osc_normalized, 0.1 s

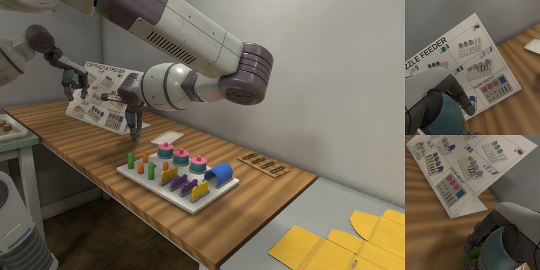R 521 -53 51, 6 3 -100, 90 42 7, 9, tips 22 43 153, 34 72 155, 9 72 155. L 488 213 173, 0 0 -100, -99 12 0, 20, tips 22 -30 153, 23 -86 155, 9 -54 92. Base. Camera -370 -705 473, 87 35 -35, 40 -91 8

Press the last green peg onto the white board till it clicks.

[-0.058, -0.072, 0.091, 0.003, 0.014, -0.016, 1.00, 0.000, 0.000, 0.000, 0.000, 0.000, 0.000, 0.000, 0.000, 0.000, 0.000, 0.000, 0.000, 0.000, 0.000, 0.000, 0.67, 0.000, 0.000, 0.000, 0.000, 0.000, 0.000, 0.000, 0.000, 0.000, 0.000, 0.000, 0.000]
